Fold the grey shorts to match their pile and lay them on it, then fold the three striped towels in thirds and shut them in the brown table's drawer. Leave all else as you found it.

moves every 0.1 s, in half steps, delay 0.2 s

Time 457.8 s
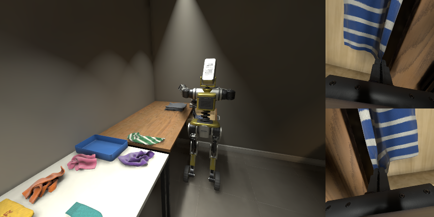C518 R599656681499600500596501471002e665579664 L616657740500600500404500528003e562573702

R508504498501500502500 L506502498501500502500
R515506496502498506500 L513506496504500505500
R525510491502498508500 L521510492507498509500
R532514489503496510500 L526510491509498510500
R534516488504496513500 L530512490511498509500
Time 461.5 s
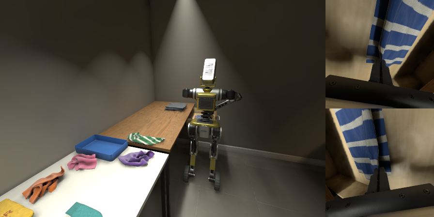C518 R632682670449585513582553480002e718596643 L647682729461586532414453521003e612602679

hold
R500500500500500500514 L500500500500500500514
hold
hold
hold
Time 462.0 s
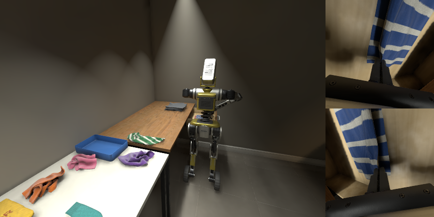C518 R632682670448585513582553480010e718596643 L647682729461586532414454521005e613602679

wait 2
R510498497499500498500 L510500497
R521496494499500496500 L519498493499502496500
R527490493498498492500 L526492489499502490500
R527484493496498487500 L525482493498500486500
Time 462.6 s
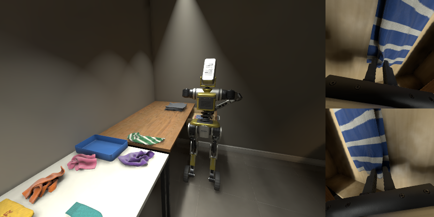C518 R633682670449585513582553480016e718596643 L648682729461586532414454521017e614603677

R521474494495500481500 L521474494495500481500
R517464495496500476500 L515464496494500479500
R509460495496500476500 L508460498494498479500
R503462497494500479500e474454528 L505462496493498481500
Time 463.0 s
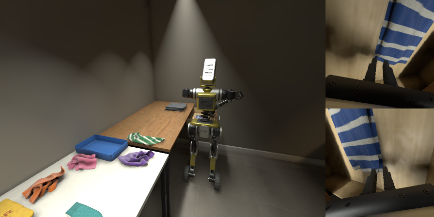C518 R639678668457590510587544479016e720590643 L653678727470591530410463523017e610598683

R498464501495500481500e471458529 L499464498490500486500e456478529
R493466504495500483500 L492466502489500489500e457482524
R487468504496500485500 L487466506489498489500
R481468505496500485500 L483466507490498488500
